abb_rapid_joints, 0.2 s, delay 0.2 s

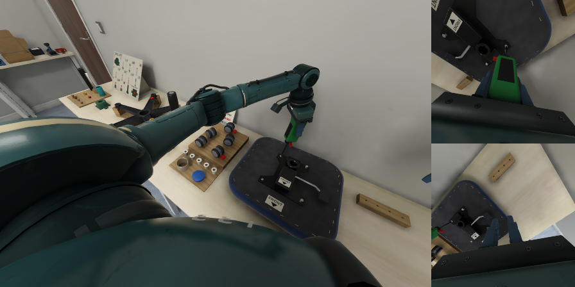R joints 90 46 -75 95 -95 103 -104, 502 -244 313, 10 -5 -99, -47 -88 -1, 20. L joints 78 11 -66 53 72 -85 -17, 631 55 224, 16 -23 -96, 82 57 0, 42. Torso joints 410. Base. Head 37 46. Camera 92 48 589, 56 42 -71, 60 -80 0
T_ROB_R: MoveAbsJ [90.3,46.3,-75.2,95.3,-94.7,103.2,-104.3], vmax, fine, tool0;
T_ROB_R: g_MoveTo 19.6;
T_ROB_L: MoveAbsJ [78.0,10.7,-65.5,52.8,71.9,-84.7,-17.5], vmax, fine, tool0;
T_ROB_L: g_MoveTo 41.9;
Set_torso [410.0];
Set_base [0.0,0.0,0.0];
Set_head [36.8,45.7];

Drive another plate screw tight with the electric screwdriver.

T_ROB_R: MoveAbsJ [90.3,46.1,-75.2,94.9,-94.7,103.1,-104.5], vmax, fine, tool0;
T_ROB_L: MoveAbsJ [77.1,10.8,-65.6,52.6,71.6,-83.4,-17.9], vmax, fine, tool0;
T_ROB_L: g_MoveTo 30.0;
Set_base [0.2,0.1,0.0];
